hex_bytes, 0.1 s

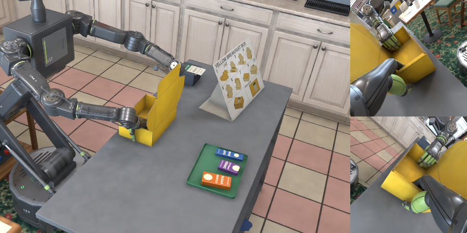R -81 1106 1378, 2 100 5, 41 -6 91, 12, tips 15 30 124, 22 57 125, 4 58 124, -12 57 121, -28 56 109. L 21 1104 1596, -4 100 -5, 42 6 91, 17, tips 15 -34 124, 21 -60 125, 4 -72 125, -12 -62 121, -27 -64 109. Base. Camera 1946, 5 58 81, 100 -8 0

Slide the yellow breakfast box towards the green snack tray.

83580B6F48008008009F57FE81380080380B80D80080D8008008008008037ED8008407E76F98008008006E88008117FF8037E07FE8007F48008008008008007E3800800800800
